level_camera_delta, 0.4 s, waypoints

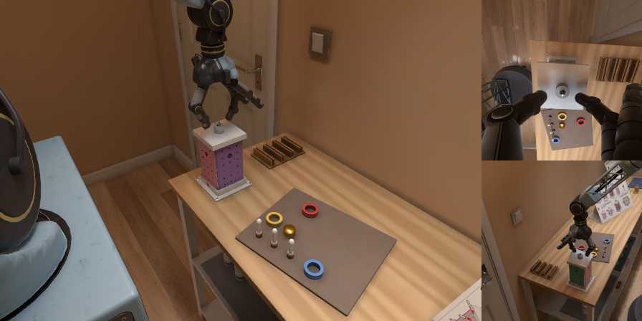R -75 414 809, 0 100 1, 82 -1 58, 52, tips 0 -40 176, 30 118 163, 0 35 178, -30 125 157. Base. Camera 1474, -2 57 82, 100 3 0

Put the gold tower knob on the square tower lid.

R536481456500458500498t500501499i500507494m500500501r500500500
